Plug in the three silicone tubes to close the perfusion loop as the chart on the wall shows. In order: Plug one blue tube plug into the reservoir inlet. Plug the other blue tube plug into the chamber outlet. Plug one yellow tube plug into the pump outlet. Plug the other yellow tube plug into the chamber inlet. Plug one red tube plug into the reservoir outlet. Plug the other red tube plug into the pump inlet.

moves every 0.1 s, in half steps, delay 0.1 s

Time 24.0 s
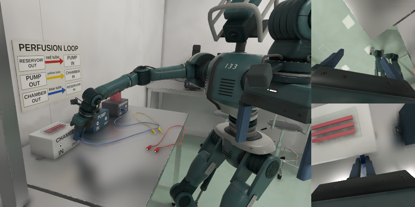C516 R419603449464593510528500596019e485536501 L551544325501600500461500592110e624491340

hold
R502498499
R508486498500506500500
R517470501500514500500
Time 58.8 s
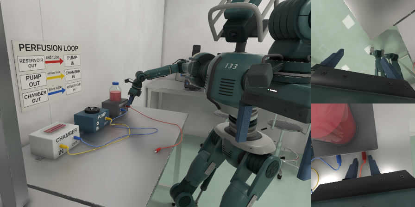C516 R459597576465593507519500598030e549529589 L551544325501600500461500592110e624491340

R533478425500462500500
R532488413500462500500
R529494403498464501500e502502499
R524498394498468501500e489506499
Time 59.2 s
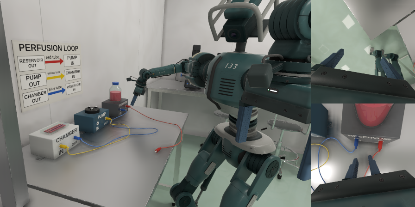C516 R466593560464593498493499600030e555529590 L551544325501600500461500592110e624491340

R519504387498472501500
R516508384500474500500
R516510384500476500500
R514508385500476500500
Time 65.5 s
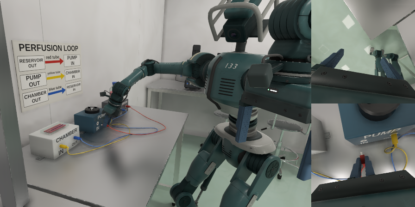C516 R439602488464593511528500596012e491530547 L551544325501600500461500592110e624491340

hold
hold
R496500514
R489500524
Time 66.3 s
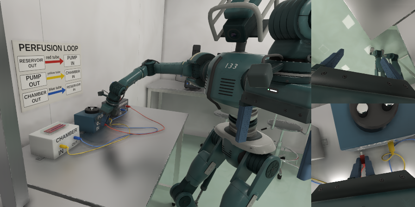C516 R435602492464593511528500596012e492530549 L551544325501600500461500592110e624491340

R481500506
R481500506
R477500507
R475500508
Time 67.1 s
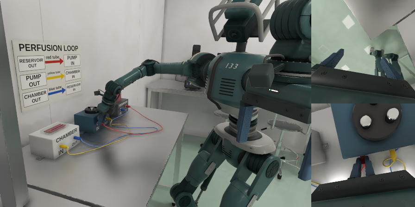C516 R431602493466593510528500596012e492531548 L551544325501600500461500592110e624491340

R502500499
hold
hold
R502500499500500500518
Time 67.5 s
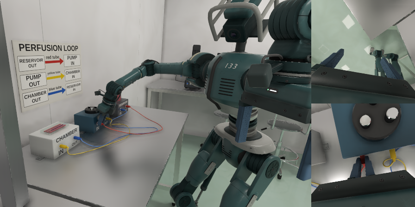C516 R431602493464593511528500596012e492531548 L551544325501600500461500592110e624491340

hold
hold
hold
R500498500
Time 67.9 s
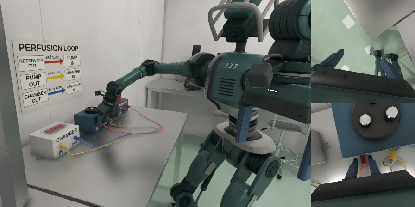C516 R432602493464593511528500596030e492531548 L551544325501600500461500592110e624491340

R504488499
R511474496
R529458491e503476510
R546446486
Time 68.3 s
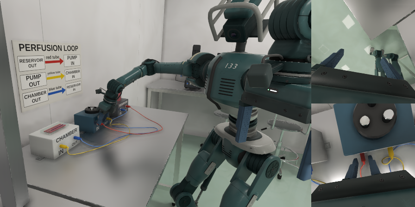C516 R433599493464593510528500596030e492530549 L551544325501600500461500592110e624491340

R561440481
R571438478
R571434478
R563430480
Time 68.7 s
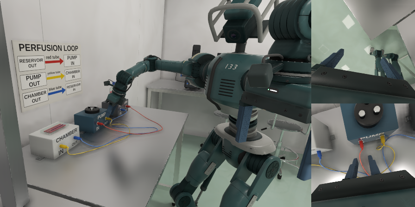C516 R446586489463592510528500596030e494524552 L551544325501600500461500592110e624492340

R548440485
R532458490
R515480495
R506494498
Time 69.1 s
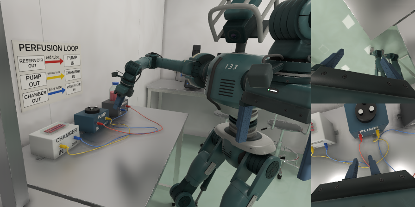C516 R455575486464593511528500596030e495520554 L551544325501600500461500592110e624492340

hold
hold
hold
hold
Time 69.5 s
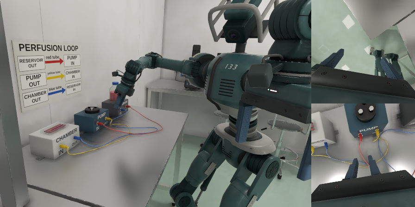C516 R456575486464593511528500596030e495520554 L551544325501600500461500592110e624492340

hold
hold
hold
hold
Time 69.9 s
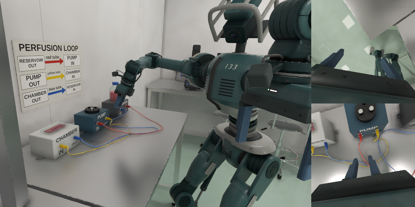C516 R456575486464593511528500596030e495520554 L551544325501600500461500592110e624492340

done
